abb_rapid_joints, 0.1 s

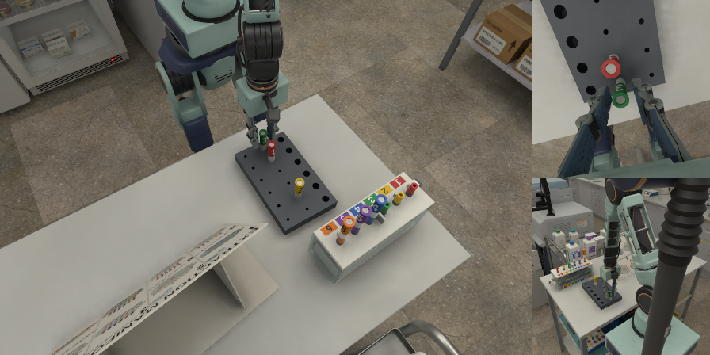R joints -6 26 -18 132 19 25 -25, 376 -64 79, 0 0 -100, -4 -100 0, 34. Torso joints 440. Base. Camera 839 -354 792, -43 28 -86, 54 84 0
MoveAbsJ [-5.9,26.0,-18.1,131.7,18.6,24.8,-25.0], vmax, fine, tool0;
g_MoveTo 33.7;
Set_torso [439.9];
Set_base [0.0,0.0,0.0];

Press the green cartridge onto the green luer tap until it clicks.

MoveAbsJ [-5.6,26.6,-17.7,132.0,19.0,23.7,-25.3], vmax, fine, tool0;
g_MoveTo 0.3;
